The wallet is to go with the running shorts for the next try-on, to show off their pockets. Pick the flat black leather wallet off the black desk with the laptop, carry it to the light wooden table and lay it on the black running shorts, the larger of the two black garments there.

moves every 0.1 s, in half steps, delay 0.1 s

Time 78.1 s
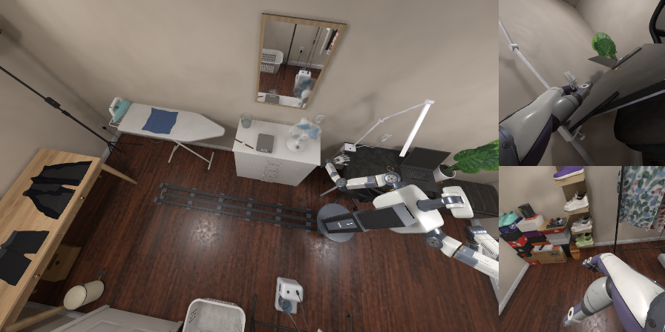C568 R908818216570569482463513408096t515488623i521606624m504606625r487607622l472604602e863742185 L772909433567571522431570481021t568412587i530380616m506373623r480380617l456399601e725854351

L483492514508482470500e544540494
L486492515508484473500e539534497
L490496510505486479500e530524498
hold
hold
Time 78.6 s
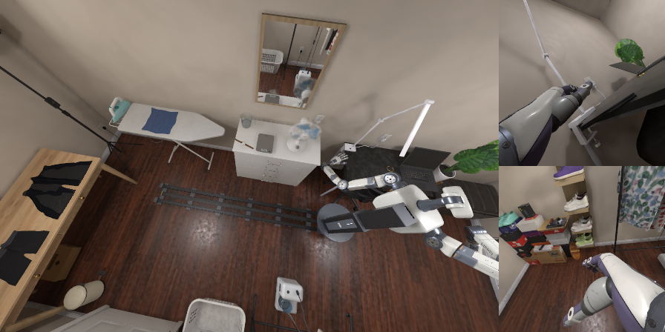C568 R908818216570569482463513408096t515488623i521606624m504606625r487607622l472604602e862742184 L769907436577554536451584478021t568412587i530380616m506373623r480380617l456399601e733862350

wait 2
Lt504508505i499502501m500501500
Lt506531519i496506504m500506501r501502501l501499500
Lt488563535i493510507m499512503r504506502l505499501
Lt452586533i492511507m499513503r506510504l509497501
Lt448571519i495509505m499514501r506511504l511498501
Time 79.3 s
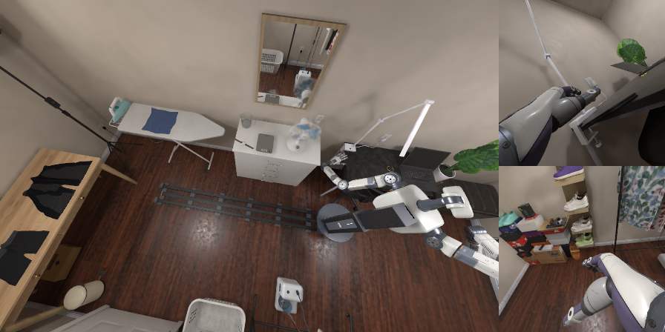C568 R908818216570569482463513408096t515488623i521606624m504606625r487607622l472604602e863742185 L769907437577553536452585477042t573439605i527385619m505379624r482382618l458398601e734862350

Lt460542504m499509500l510498500
Lt484519497m499506500l507500500
Lt491507498
L501500502t493495500i499504501m500506500r500505500l502503502
L507506503503500493500t495487501i499512501m500512500r500512500l501509505
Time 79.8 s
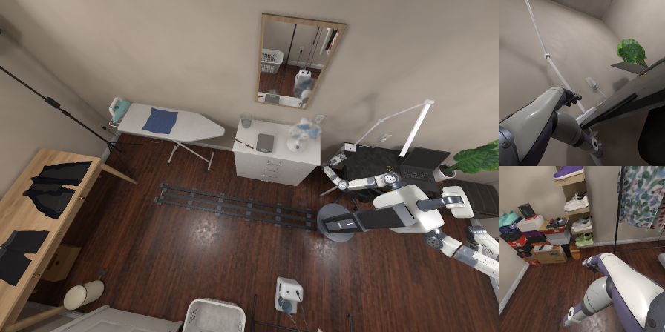C568 R908818216570569482463513408096t515488623i521606624m504606625r487607622l472604602e863742185 L769907437577553536452585478096t520511624i522394624m504393626r488393622l471396602e734862350

L513516505506500488500t498489501i500513501e532522522
L526524509509500482500t500489500i500512500m500511500r500511500l501508504e552532537
L535528512510500479500t500490500i500511500m500511500r500511500l501510503e560532548
L540524516506500481500t500490500i500512500m500512500r500511500l501511502
L541516518504500488500t500489500i500512500m500512500r500511500l500511501
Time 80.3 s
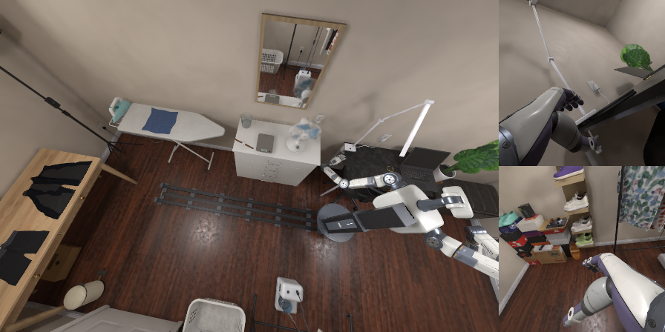C568 R908818216570569482463513408096t515488623i521606624m504606625r487607622l472604602e862742185 L773910438582543538461590482070t515495625i521411625m504409626r488409622l472407608e742867356

L536506517t500490500i500512500m500512500r500511500l500513500
L532500514502500499500t500491500i500511500m500512500r500512500l500512500
L520500508t500491500i500505500m500506500r500507500l500506500
Lt500498500i500504500m500506500r500506500l500504500
Lt500496500
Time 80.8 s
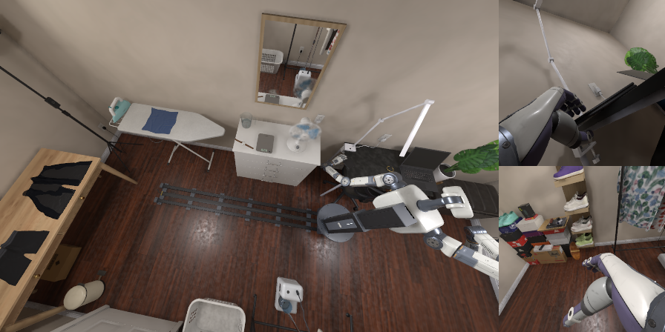C568 R908818216570569482463513408096t515488623i521606624m504606625r487607622l472604602e863742185 L781912442584538539466593484038t515481625i521428626m504427626r488426622l473426609e748869361

L500500500t500498499i500503499m500502499
Lt500490498i500506499m500503499
Lt500495500i500505500m500505500r500506500l500505500
hold
Lt500498501i500503501m500504501r500506500l500505500
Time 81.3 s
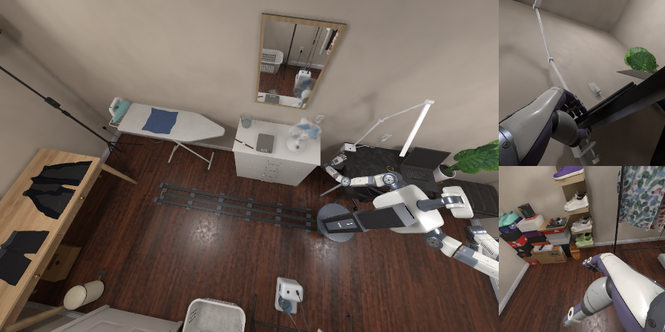C568 R908818216570569482463513408096t515488623i521606624m504606625r487607622l472604602e863742185 L781912442584538539466593484025t515472624i521434625m504432625r488430622l473428609e748869361

Lt500496500i500504500m500505500r500506499l500505500
Lt500495500i500505500m500506500r500506500l500505500
Lt500495500m500506500r500506500l500505500
Lt500495500i500501500m500506500r500505500l500505500
Lt500497499i500503499m500502499r500505500l500506500
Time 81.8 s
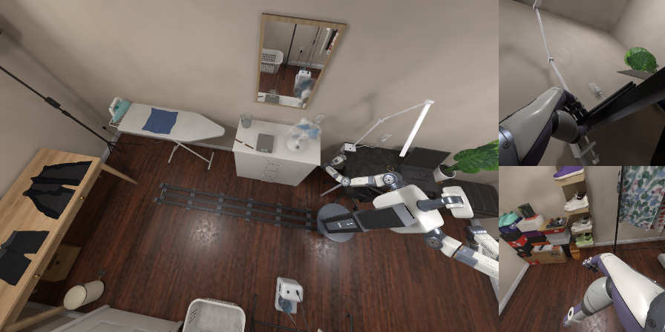C568 R908818216570569482463513408096t515488623i521606624m504606625r487607622l472604602e863742185 L781912442584538539466593484015t515468625i521438626m504439626r488440622l472437609e748869361

Lt501486495i500510497m500505497r500503499
Lt503475489i499515494m501508495r500505498
Lt503473488i499517493m501510495r501506497
Lm501510495l500501500
hold
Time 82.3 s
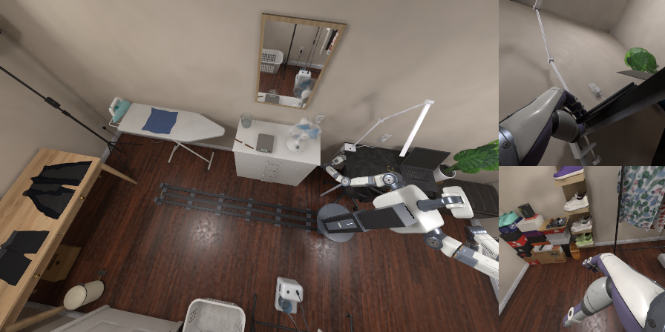C568 R908818216570569482463513408096t515488623i521606624m504606625r487607622l472604602e863742185 L781912442584537540466593485008t515463623i521441625m504440625r487442622l472443609e748869361

hold
L500484500m500510496
L500462500
L499438498
L499426498e469490451
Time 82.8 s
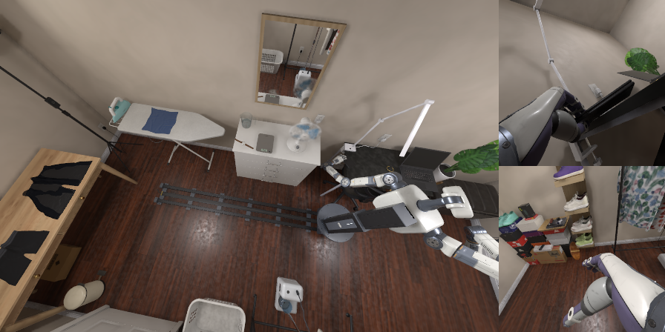C568 R908818216570569482463513408096t515488623i521606624m504606625r487607622l472604602e863742185 L781909442584538539466593484006t516462623i521441625m504441625r488443621l472443609e747869358

L503418498499500503500t501478490i500517493
L511416498498502504500
L518412495496504508500
L526408492496506512500
L537404487494508519500e448466470
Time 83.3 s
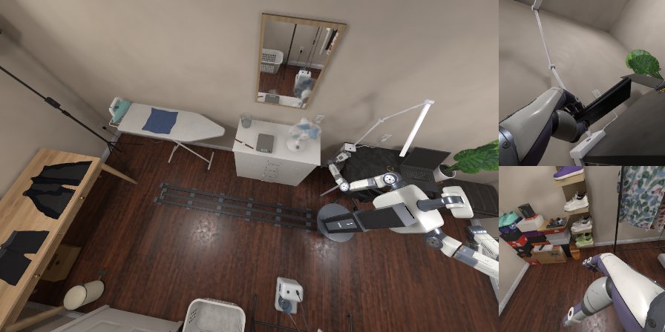C568 R908818216570569482463513408096t515488623i521606624m504606625r487607622l472604602e863742185 L783890441583541538462591483006t516462622i522441625m504442625r488443621l472443609e740866347

L546400485491510523500e439456482
L552398484491510526500e431444494
L552396484491510526500e429436510
L554398483491510526500
L552400484490510524500e446442535
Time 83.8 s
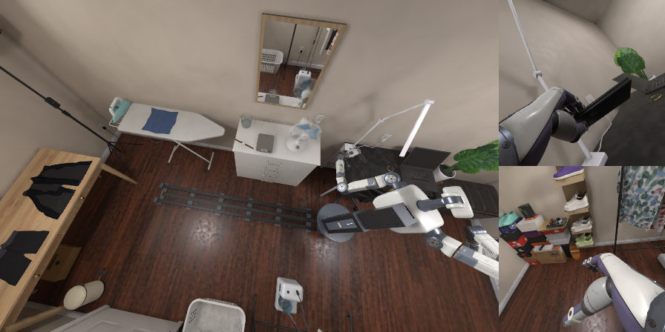C568 R908818216570569482463513408096t515488623i521606624m504606625r487607622l472604602e863742185 L793868438576559529445581481006t516462622i523441625m504442625r488443621l472443609e726855344

L547410484492510520500e470464538
L540426487493508517500e491484536
L524454493e497494524
Le501498512
L500498500500500500500
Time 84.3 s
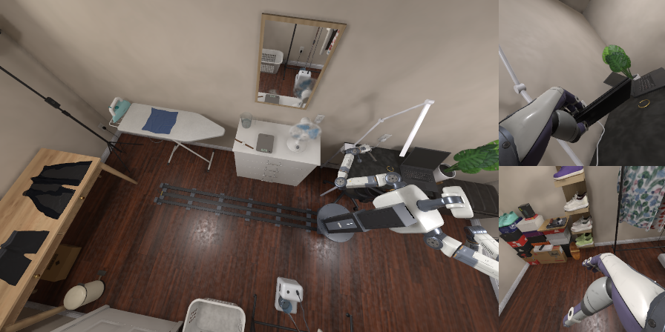C568 R908818216570569482463513408096t515488623i521606624m504606625r487607622l472604602e863742185 L803850434566572519431569480006t516462622i523441625m504442625r488443621l472443609e718846352

Lt500479491
hold
B500500502
B499501510
B497501521
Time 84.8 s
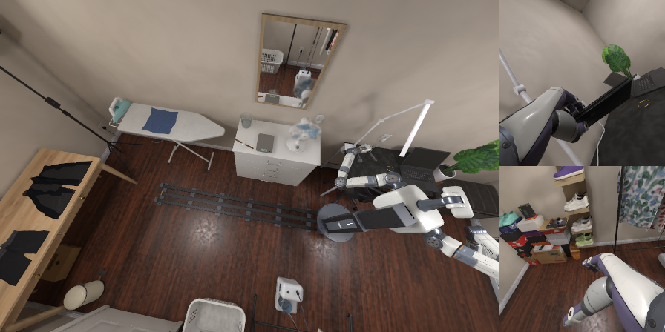C568 R909818216570569482463513408096t515488623i521606624m504606625r487607622l472604602e863742185 L803849434566572520431569480006t516462623i523441625m504442625r488443621l472443609e718846352

B496502532
B495504542
B494504552
B492505560
B492506568
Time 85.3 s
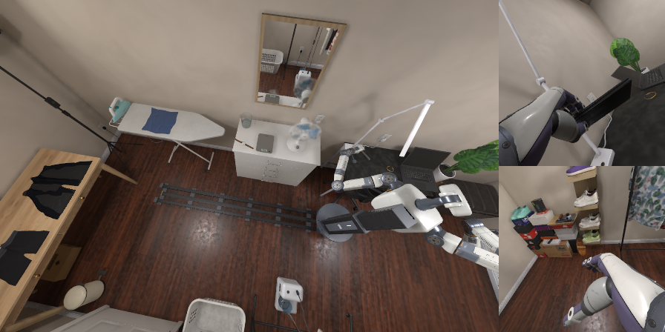C568 R914818232572569491475513404096t515488623i521606624m504606625r487607622l472604602e872742195 L782849436563572528433569472006t516462623i523441625m504442625r488443621l472443609e708846343

B491507573
B491508579
B492509582
B492510583
B492510584
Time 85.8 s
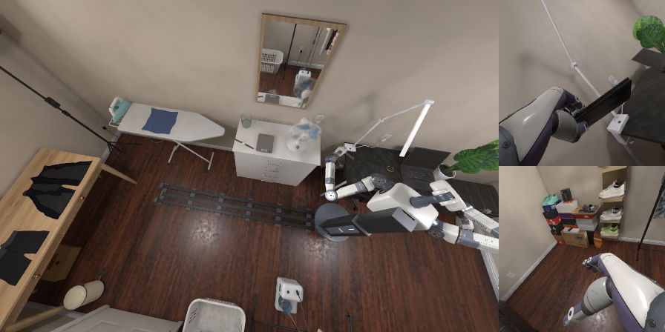C568 R917818269572569510501513401096t515488623i521606624m504606625r487607622l472604602e887742223 L736849430554572543443569455006t516462623i523441625m504442625r488443621l472443609e690846322

B493510581
B494510578
B495510574
B496510569
Li497517493r500505498 B497508561
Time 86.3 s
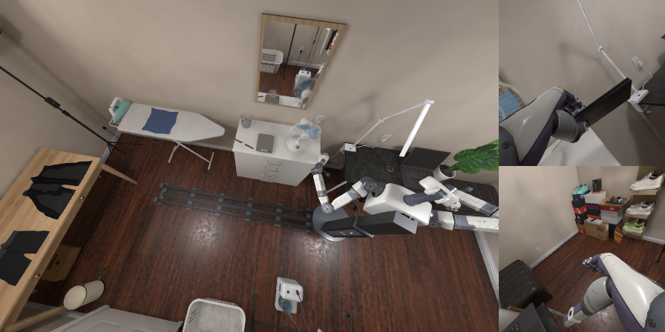C568 R911818311566569530529513405096t515488623i521606624m504606625r487607622l472604602e895742258 L691849414539572557458569441006t516462623i523441625m504442625r488443621l472443609e677846296

B497507552
B498506542
B499505532
Lt500480492r501504498 B500503521
B500501510
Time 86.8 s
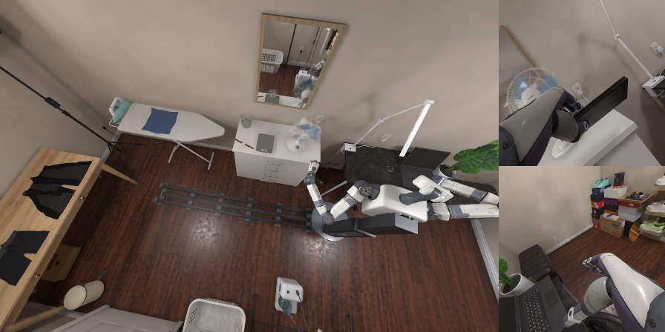C568 R901818336560569541545513412096t515488623i521606624m504606625r487607622l472604602e895742280 L666849398529572563470569435006t516462623i519441625m504442625r487445621l472443609e674846280

B499502503
B498507500
Lt499479491r500503499 B498514499
B497520499
B495526500
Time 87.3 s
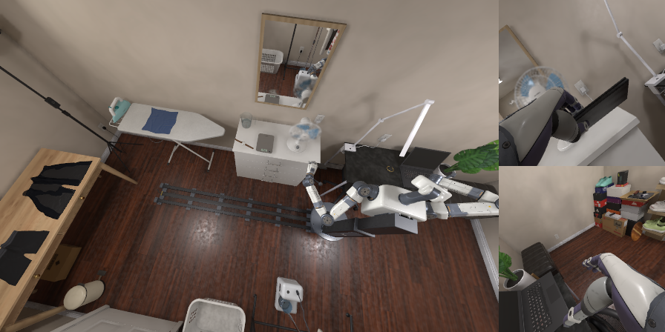C568 R898818338558569543547514413096t515488623i521606624m504606625r487607622l472604602e892742283 L662849396527572564470569434006t516463623i519441625m504443625r488445620l472443609e671846279

B494532501
B494538500
B493543500
B491548500
B490553500
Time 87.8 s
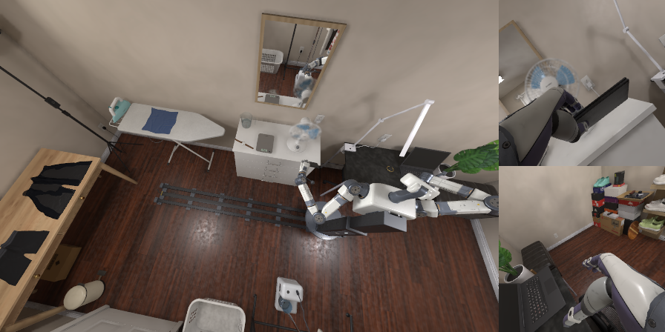C568 R880818341559569542547514413096t515488623i521606624m504606625r487607622l472604602e875742286 L645849400527572564470569434006t515463623i519441625m504443625r487445621l472443609e654846282

B490557500
B490561500
B489564500
B488568500
B488570500
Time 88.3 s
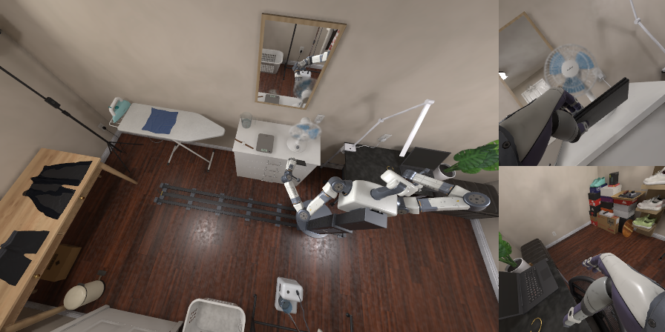C568 R850818347559569542547514413096t515488623i521606624m504606625r487607622l472604602e845742291 L615849405527572563470569434006t515463623i519441625m504443625r487445621l472443609e624846287

B488573499
B487574499
B486575500
Lt498479491 B486576500
B487577500
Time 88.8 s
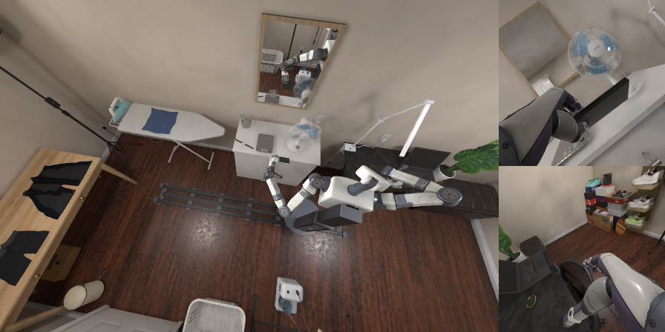C568 R812818354559569542547513413096t515488623i521606624m504606625r487607622l472604602e807742298 L577849412528572563470569434006t515463623i519441625m504443625r487445621l472443609e586846294

B487577500
B487575500
B487574500
B487572500
B488569500
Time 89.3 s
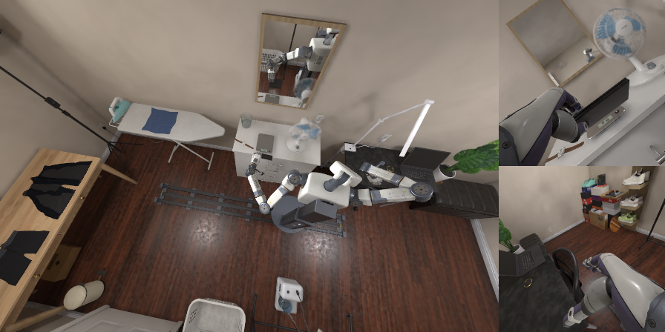C568 R773818361559569542547513413096t515488623i521606624m504606625r487607622l472604602e768742305 L538849420528572563470569434006t515463623i519442625m504443625r487445621l472443609e547846302

B489566499
B489563499
B489558500
B490554500
B491550500
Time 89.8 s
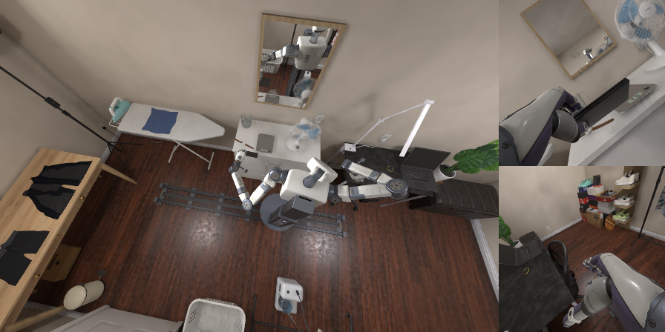C568 R739818367559569542547513413096t515488623i521606624m504606625r487607622l472604602e734742311 L504850426528572563470569434006t515463623i519442625m504443625r487445621l472443609e513846308

B492545500
B493540500
B494534500
B495528500
B496522500
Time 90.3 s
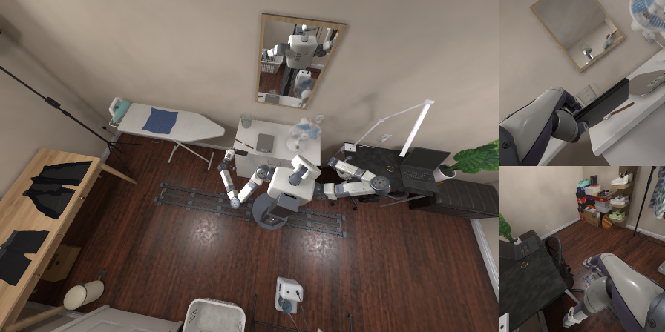C568 R716818371559569542547513413096t515488623i521606624m504606625r487607622l472604602e711742315 L481850430528572563470569434006t515463623i519442625m504443625r487445621l472443609e490846312

B497516500
B498510500
hold
Lt498480492i501517493 B500504500
B499508500
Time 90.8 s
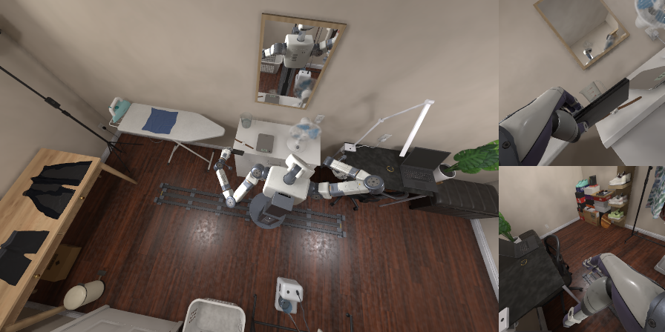C568 R709818372559569542547513413096t515488623i521606624m504606625r487607622l472604602e704742317 L474850431528572563470569434006t515463623i519442625m504443625r487445621l472443609e483846313

B497515500
B496522500
B495529500
B494534500
B493539500
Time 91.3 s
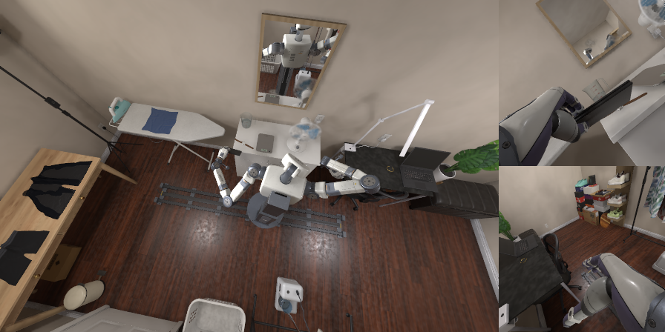C568 R701818374559569542547514413096t515488623i521606624m504606625r487607622l472604602e695742318 L466849433528572563470569434006t514463623i520443625m504443625r487444621l472443609e474846315

B492544499
B491549499
B491554500
B490558500
B489561500
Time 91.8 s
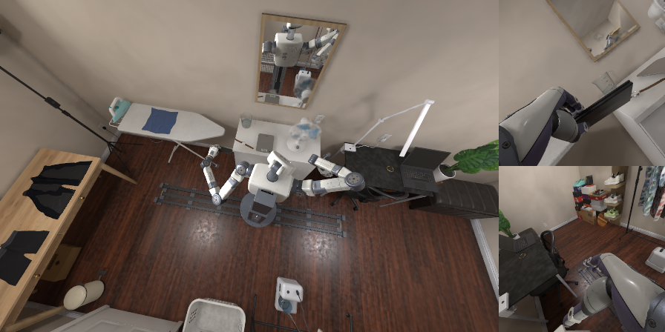C568 R677818378559569542547514413096t515488623i521606624m504606625r487607622l472604602e672742323 L442849437528572563470569434006t514463623i520443625m504443625r487444621l472443609e451846319

Lt500478491i500515493 B488565499
B488569499
B487571499
B487573500
B487575500
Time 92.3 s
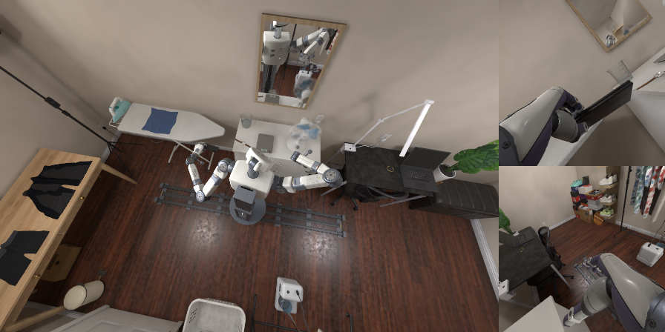C568 R643818384559569542547513413096t515488623i521606624m504606625r487607622l472604602e638742328 L409849444528572563470569434006t514463623i520443624m504443625r487444621l472443609e417846326

B486575500
B486576499
B487576499
B486577500
B486575500
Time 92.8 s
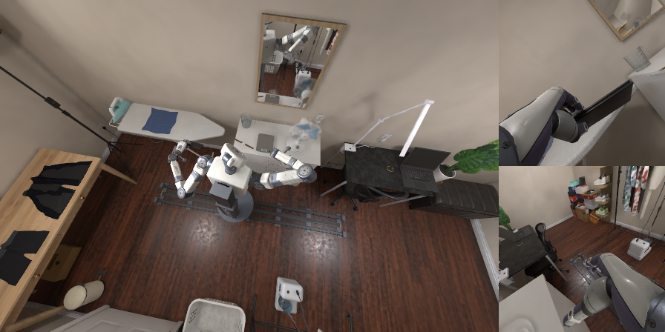C568 R604818391559569542546514412096t515488623i521606624m504606625r487607622l472604602e599742335 L370849451528572563470569434006t514463623i520443624m504443625r487444621l472443609e378846333

B487573500
B487571499
B487568499
B488566499
B489563500
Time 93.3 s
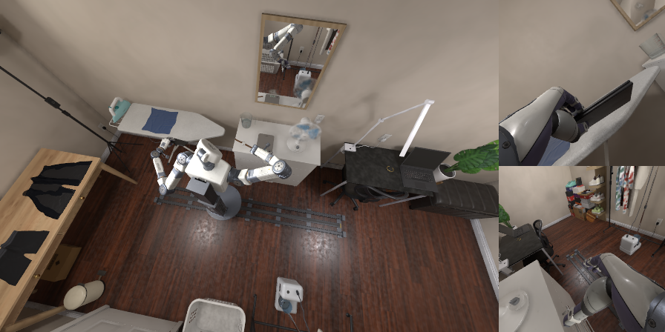C568 R567818398559569542546513412096t515488623i521606624m504606625r487607622l472604602e561742342 L332849458528572563470569434006t514463623i520443624m504443625r487444621l472443609e340846340

B489558500
B490554500
B491550500
B491544500
B492539500
